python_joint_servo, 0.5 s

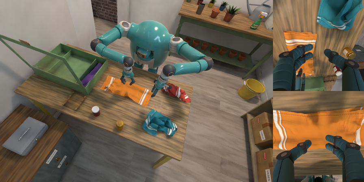R joints 106 44 -69 103 92 -93 172, 455 -30 110, -1 1 -100, 0 -100 -1, 34, tips 0 -26 146, 12 25 147, -12 25 147. L joints 112 76 -74 103 -77 80 54, 529 200 196, 15 -17 -97, 99 2 14, 26, tips 0 22 145, 12 -21 147, -12 -21 147. Torso joints 417. Base. Camera 1133 219 1021, -57 -14 -81, -36 93 9
right.servo_j([1.846, 0.763, -1.210, 1.792, 1.610, -1.615, 3.001])
right.gripper.move(0.034)
right.move_thumb(0.000, -0.026, 0.146)
right.move_index(0.012, 0.025, 0.147)
right.move_middle(-0.012, 0.025, 0.147)
left.servo_j([1.949, 1.327, -1.288, 1.804, -1.339, 1.402, 0.938])
left.gripper.move(0.026)
left.move_thumb(0.000, 0.022, 0.145)
left.move_index(0.012, -0.021, 0.147)
left.move_middle(-0.012, -0.021, 0.147)
torso.move(0.417)
base.move(0.000, 0.000, 0.000)

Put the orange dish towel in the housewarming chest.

right.servo_j([1.756, 0.746, -1.269, 1.798, 1.507, -1.537, 2.997])
right.gripper.move(0.054)
right.move_thumb(0.000, -0.036, 0.146)
right.move_index(0.012, 0.035, 0.146)
right.move_middle(-0.012, 0.035, 0.147)
left.gripper.move(0.027)
left.move_thumb(0.000, 0.023, 0.146)
left.move_middle(-0.012, -0.022, 0.147)
